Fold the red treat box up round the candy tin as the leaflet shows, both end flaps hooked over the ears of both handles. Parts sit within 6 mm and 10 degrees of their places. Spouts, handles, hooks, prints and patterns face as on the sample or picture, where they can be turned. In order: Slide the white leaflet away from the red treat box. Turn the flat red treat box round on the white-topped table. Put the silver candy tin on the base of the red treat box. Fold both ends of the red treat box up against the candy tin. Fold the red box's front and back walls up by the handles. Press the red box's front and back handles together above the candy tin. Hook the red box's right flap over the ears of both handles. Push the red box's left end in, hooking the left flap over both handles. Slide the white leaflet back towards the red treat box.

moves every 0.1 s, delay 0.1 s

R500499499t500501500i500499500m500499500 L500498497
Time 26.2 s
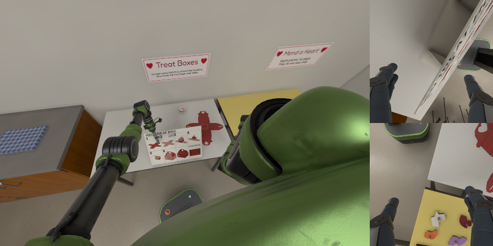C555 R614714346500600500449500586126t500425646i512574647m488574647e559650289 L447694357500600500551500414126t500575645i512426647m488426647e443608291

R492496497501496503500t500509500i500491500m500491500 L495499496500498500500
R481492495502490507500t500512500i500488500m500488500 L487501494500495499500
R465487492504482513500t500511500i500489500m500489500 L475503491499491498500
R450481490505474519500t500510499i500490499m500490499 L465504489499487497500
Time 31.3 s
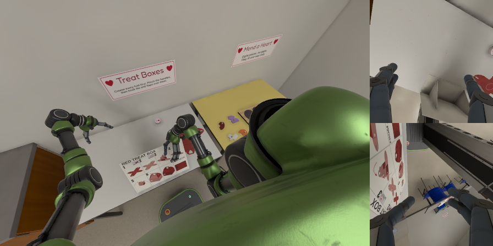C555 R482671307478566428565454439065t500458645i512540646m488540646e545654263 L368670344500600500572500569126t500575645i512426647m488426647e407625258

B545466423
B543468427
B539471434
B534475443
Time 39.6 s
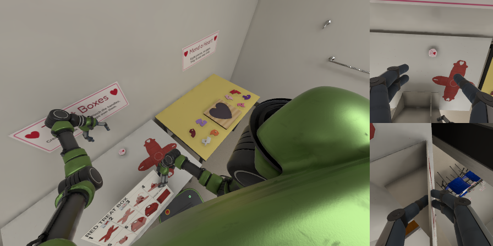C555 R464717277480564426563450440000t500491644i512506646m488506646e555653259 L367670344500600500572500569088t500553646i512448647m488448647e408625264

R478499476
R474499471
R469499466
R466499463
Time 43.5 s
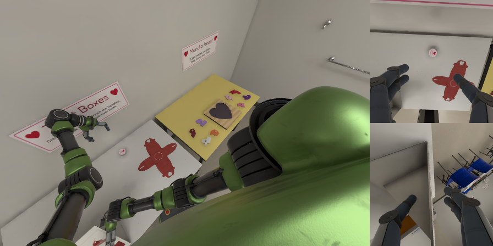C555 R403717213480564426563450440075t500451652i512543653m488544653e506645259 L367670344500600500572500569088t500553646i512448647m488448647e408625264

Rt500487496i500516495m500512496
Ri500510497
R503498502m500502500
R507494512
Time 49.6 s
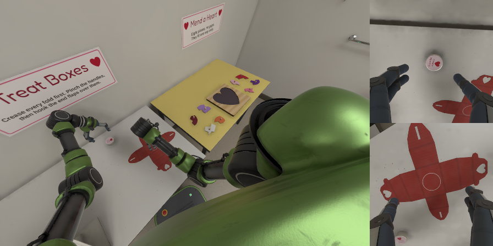C555 R446672337500600500546500411126t500425645i512574647m488574647e522650280 L367672344500600500572500569088t500553646i512448647m488448647e408625264

R501511500e497516502 L501510500e499514502
hold
hold
hold
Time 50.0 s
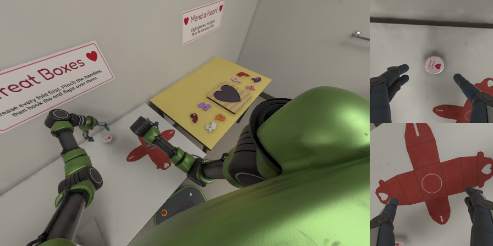C555 R446670337500600500546500411126t500425645i512574647m488574647e522650280 L367670344500600500572500569088t500553646i512448647m488448647e408625264

L501500499
R501500499
hold
R501500499 L501500499
R501505499 L502505500
R501512499 L503512500
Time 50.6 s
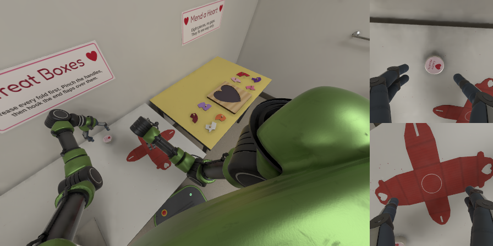C555 R446670337500600500546500411126t500425645i512574647m488574647e522650281 L367670344500600500572500569088t500553646i512448647m488448647e408625264

R502522500 L505522501
R502530500501500500500 L505529502
R501535500 L505534502
R501536500 L504536501
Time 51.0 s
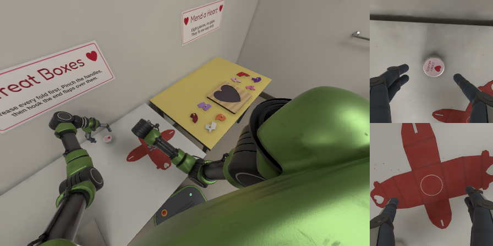C555 R447674337500600500546500411126t500425645i512574647m488574647e524651279 L368674344500600500572500569088t500553646i512448647m488448647e408625264

R501534499 L503532500
R501531499 L501526500
R501523499 L501517500
R501515500
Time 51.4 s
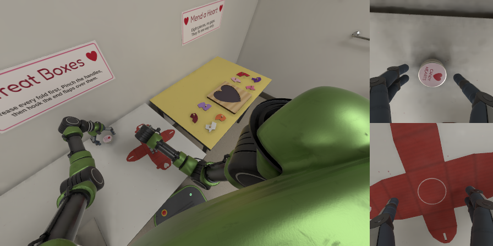C555 R447687337500600500546500411126t500425645i512574647m488574647e527652278 L369687345500600500572500569088t500553646i512448647m488448647e409626264

R501507500
hold
L501499499
hold
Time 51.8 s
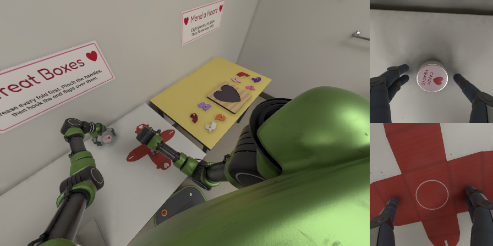C555 R446691337500600500546500411126t500425645i512575646m488575647e527652277 L369689345500600500572500569088t500553646i512448647m488448647e409625264

Rm500499500
Ri500499500
hold
Rt500501500
R501501499 L501500499t500493500i500508500m500508500
R501502499 L501501498t500489500i500512500m500512500
R501502499500501500500m500498501 L501502498t500489500i500512500m500512500
R500502499500504500500i500498501 Lt500489500i500512500m500512500
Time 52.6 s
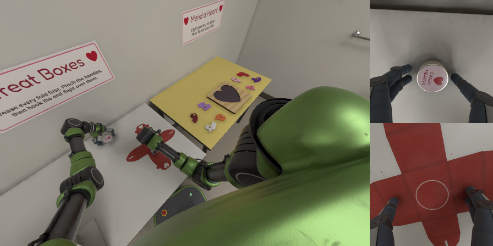C555 R446691337500600500546500411126t500425645i512575646m488575646e527652277 L369689345500600500572500569073t500546646i512456647m488456647e409625264

R498502499500508500500 Lt500488500i500512500m500512500
R495502499500512500500 L501500499t500488500i500511500m500511500
R493502498501515500500m500497501 L501497499t500497500i500502500m500502500
R492502498501518500500t500501501 L501491499t500495498i500503499m500503499
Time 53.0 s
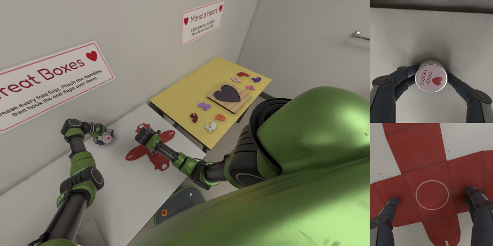C555 R445691337500600500538500408126t500425645i512575646m488575646e526652278 L369690345500600500572500569053t500536646i512466647m488466647e408626264

R492501498501520500500 L504487499500497500500t500493498i500504499m500505499
R491502498500521500500i500497501 L508488498500492500500i500505499
R491502498500522500500 L513492497500486500500t500492499i500507499m500508499
R491502498500522500500 L515495497500483500500
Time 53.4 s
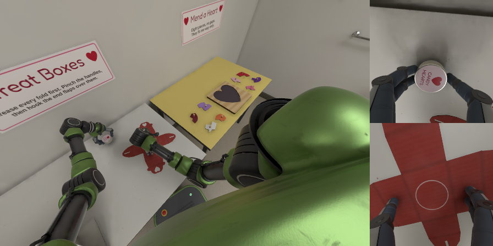C555 R443691337500600500521500402126t500424645i512574646m488574646e522650279 L369687345500600500570500571053t500535645i512466647m488465647e410627263

R491502498501522500500i500498501 L517498496500481500500
R491502498501522500500 L517498497500481500500
R491502498501522500500t500502501 L518499497500480500500
R491502498500522500500m500497502 L517499496500480500500
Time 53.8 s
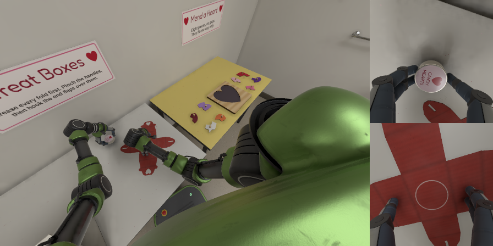C555 R439691336500600500495500400126t500424645i512574646m488574646e516649281 L375686344500600500553500585053t500536645i512466647m488466647e415633259

R491502498500522500500 L518500496500480500500
R491502498500522500500 L518499496501480500500
R491502498501522500500t500502501m500497501 L516499497501482500500
R492502498501521500500i500498501 L514499497500484500500
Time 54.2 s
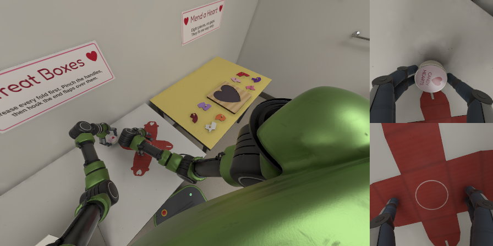C555 R436691336500600500475500403126t500424646i512574647m488574647e510646283 L380686343500600500535500594053t500536645i512466647m488466647e421638254

R493502498501518500500t500503501 L511499498500489500500
R494502499501515500500 L506499499500493500500
R496502499500511500500
Ri500498501
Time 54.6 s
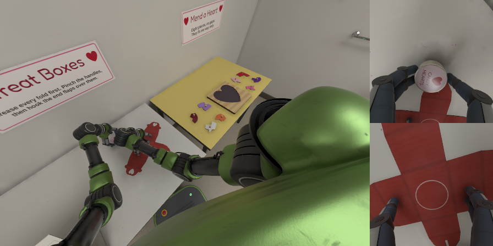C555 R433691336500600500455500411126t500425646i512574647m488574647e505643285 L383686342500600500520500598053t500536645i512466647m488466647e425641252

L501499500
hold
hold
R502493499500502500500t500508500i500492500m500491500
R503485498500504502500t500512500i500488500m500488500
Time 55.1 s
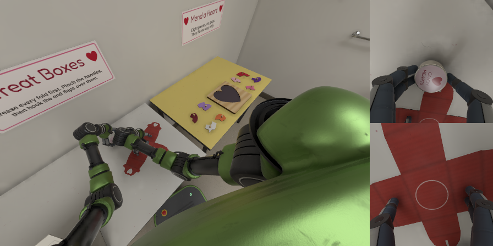C555 R433691336500600500452500413126t500425646i512574647m488574647e503643285 L383686342500600500520500598053t500536645i512466647m488466647e425641251

R506483497501509508500t500512500i500489500m500489500
R510486496501515515500t500510499i500490499m500490499
R514493494500520520500t500511500i500490500m500489500
R515497493499523522500t500511500i500489500m500489500
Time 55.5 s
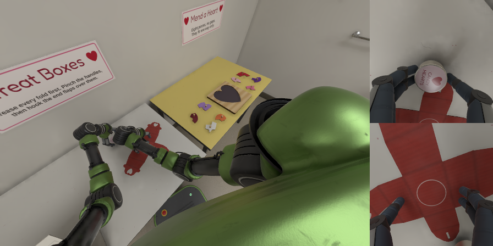C555 R434687335493600501445497417105t500438646i512561647m488560647e507644284 L384686342500600500520500598053t500536645i512466647m488466647e425641251

R515500493499525522500t500512500i500489500m500488500
R514500493498525522500t500511497i500489498m500489497
R514501493498526522500t500511493i500489494m500489493
R514501493497526521500t500513487i500488488m500488486 L503499499
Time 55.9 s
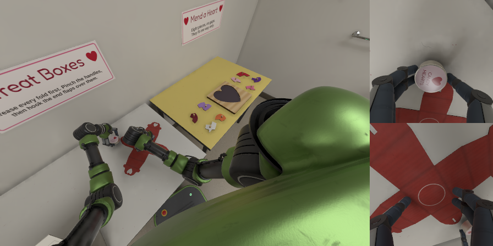C555 R438686333469595505428480434077t500453645i512547646m488546646e517649280 L383686342500600500520500598053t500536645i512466647m488466647e425641251

R514501493497527520500t500511488i500489488m500490489 L512499498
R514500493496527520500t500503500i500498500m500499500 L524499496500499500500
R514500493496527519500t500501497i500499497m500499497 L539499494
R514501493495527519500t500500499i500500499m500500499 L551500491500498500500
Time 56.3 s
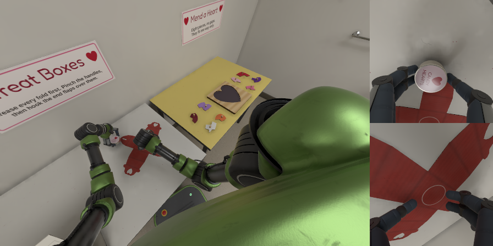C555 R442686331451586514418461458051t500465634i512534636m488534635e528652275 L386686342500600500519500598053t500536645i512466647m488466647e426642250

R513501492495528518500t500504497i500497497m500497497 L559499490500498500500
R513501492494528518500t500502496i500498496m500498496 L562499490500497500500
R512501492494528517500t500500499i500500499m500500499 L563499490500497500500
R512501492493528516500t500502499i500498499m500498499 L563500490500497500500
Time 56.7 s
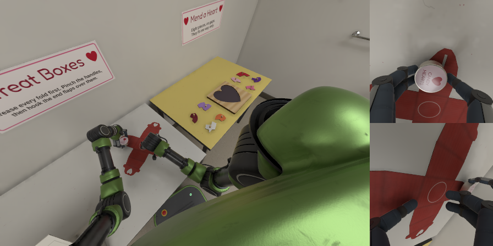C555 R445686329441576527420442486048t500467632i512533634m488532633e538654271 L403686339500600500517500599053t500536645i512466647m488466647e435647244

R512501492492528516500t500499500i500501500m500501500 L563500490
R512501492492529515500t500502499i500498499m500498499 L561500490500498500500
R512501493491529515500t500504498i500497499m500497499 L551503492500498500500
R511501493491529514500t500500499i500499498m500499499 L538506494
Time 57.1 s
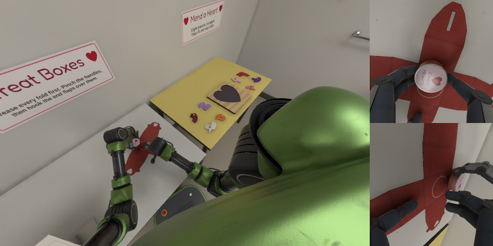C555 R449687327438568540432429515047t500467631i512532633m488532632e545654266 L423686336500600500514500599053t500536645i512466647m488466647e442650237

R511500493490529514500t500501499i500499498m500499499 L522507496
R510500493489529513500t500498500i500501499m500501500 L510507498
R511500492488529513500m500501500 L503506499
R510500492488529512500t500499500 L501505499
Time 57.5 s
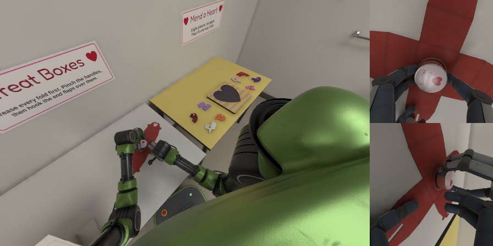C555 R452687325444563553453423542044t500469630i512530631m488530631e550654264 L433688335499600500513500599053t500536645i512466647m488466647e445651234

R511500492488529512500
R511500493487528511500
R511500493486528511500
R510499494486528510500
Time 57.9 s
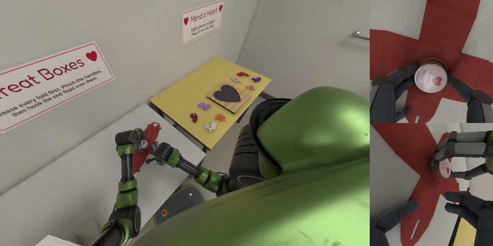C555 R455687324452564560477425562046t500468630i512531631m488531631e554654262 L433689335500600500513500599053t500536645i512466647m488466647e445651234

R510500494485528510500
R510500494484528509500
R510500494483528509500
R510499494483528509500
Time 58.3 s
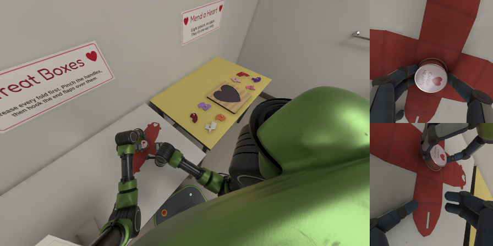C555 R459687322466570563511437577046t500468630i512531631m488531631e555653261 L433689335500600500513500599053t500536645i512466647m488466647e445651234

R510499494482527508500
R510499494482527508500
R510499494481526507500
R510499494481526507500
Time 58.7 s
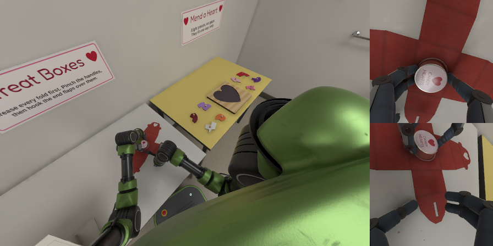C555 R462687320476578558537452580046t500468630i512531631m488531631e556653260 L433689335500600500513500599053t500536645i512466647m488466647e445651234

R510499495480526506500
R510499495479526506500
R510499496478525506500
R511499496478524506500
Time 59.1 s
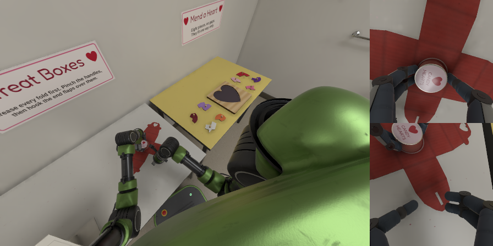C555 R466688318485588545563473573046t500468630i512531631m488531631e555653260 L433689335500600500513500599053t500536645i512466647m488466647e445651234

R511499496477524505500
R511499495477523505500
R511499495476523504500
R511500496476522504500
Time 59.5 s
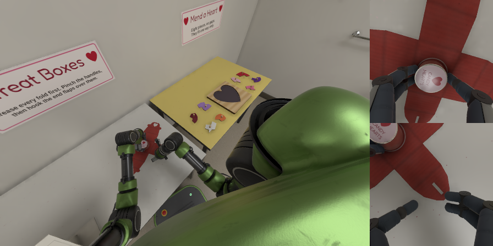C555 R470688316489597522584497555046t500468630i512531631m488531631e554653259 L433689335500600500513500599053t500536645i512466647m488466647e445651234

R510500497479519503500
R508500497483515503500
R505499498489509502500
R503499498
